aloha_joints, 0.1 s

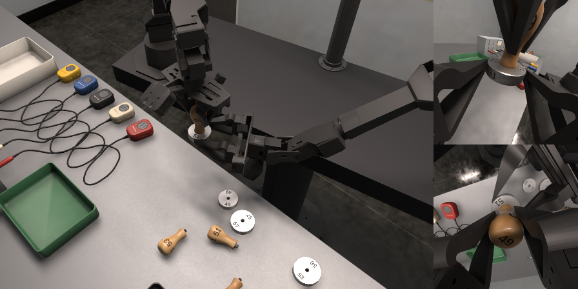R joints 48 22 68 2 90 60, 372 -119 214, -2 3 -100, 21 98 3, 27. L joints 58 37 92 163 42 12, 373 -113 174, 35 -94 2, -94 -35 -1, 51. Camera 796 194 756, -54 -35 -76, -53 85 -1
[1.019, 0.653, 1.611, 2.849, 0.732, 0.211, 0.77, 0.830, 0.382, 1.185, 0.036, 1.563, 1.039, 0.41]

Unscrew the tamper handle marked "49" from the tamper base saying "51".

[1.018, 0.653, 1.611, 2.849, 0.732, 0.212, 0.61, 0.827, 0.382, 1.185, 0.034, 1.563, 0.594, 0.26]
